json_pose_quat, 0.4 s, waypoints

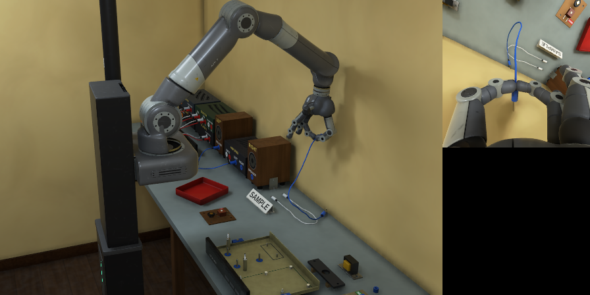R 654 79 1135, -3 6 -100, -50 86 7, 0, tips 0 -12 158, 30 95 176, 0 8 160, -30 95 176. Base. Camera -289 -1683 1860, 29 89 -36, 95 -31 0
{"arm": {"position": [0.654, 0.079, 1.135], "rotation": [0.005, 0.261, -0.965, -0.033], "gripper": 0.000, "thumb": [0.000, -0.012, 0.158], "index": [0.030, 0.095, 0.176], "middle": [0.000, 0.008, 0.160], "ring": [-0.030, 0.095, 0.176]}, "base": [0.000, 0.000, 0.000]}

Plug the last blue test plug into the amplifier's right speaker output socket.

{"arm": {"position": [0.657, 0.089, 1.275], "rotation": [0.004, 0.080, -0.996, -0.031], "thumb": [0.000, -0.005, 0.154], "index": [0.030, 0.094, 0.176], "middle": [0.000, -0.003, 0.153]}}
